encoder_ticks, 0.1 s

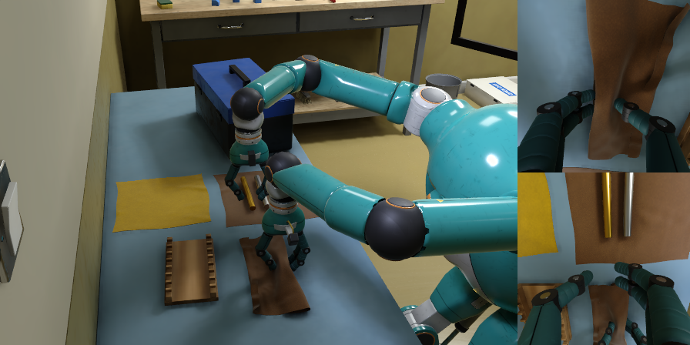R joints 120 65 -75 92 101 -94 -126, 556 -185 86, -2 0 -100, -100 0 2, 30, tips 0 -24 146, 12 23 147, -12 24 147. L joints 127 42 -88 90 -78 81 74, 518 9 24, -1 0 -100, 100 0 -1, 26, tips 0 24 146, 12 -20 147, -12 -19 146. Torso joints 337. Base. Camera 736 892 788, -16 -85 -51, -98 19 0
3414,2792,1198,3097,3196,973,618,30,0,-24,146,12,23,147,-12,24,147,3497,2530,1046,3073,1163,2973,2885,26,0,24,146,12,-20,147,-12,-19,146,337,0,0,2048

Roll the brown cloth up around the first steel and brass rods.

3414,2792,1198,3097,3196,973,618,30,0,-24,146,12,24,147,-12,23,147,3500,2531,1049,3075,1167,2977,2886,14,0,17,144,12,-15,146,-12,-15,145,337,0,0,2048
